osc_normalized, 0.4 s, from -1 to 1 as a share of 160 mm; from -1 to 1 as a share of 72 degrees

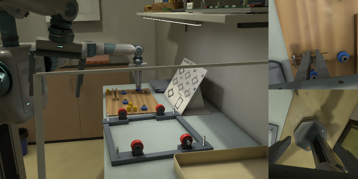R 334 -223 356, -21 0 -98, -85 -50 18, 128. L 444 812 78, 0 0 -100, -96 -28 0, 14. Base. Camera 710 -953 594, -16 94 -29, 99 16 -3

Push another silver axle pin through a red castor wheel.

[-0.002, -0.002, 0.000, 0.000, 0.000, 0.000, -1.00, 0.092, -0.614, 0.194, 0.005, -0.003, 0.007, 1.00, 0.000, 0.000, 0.000]
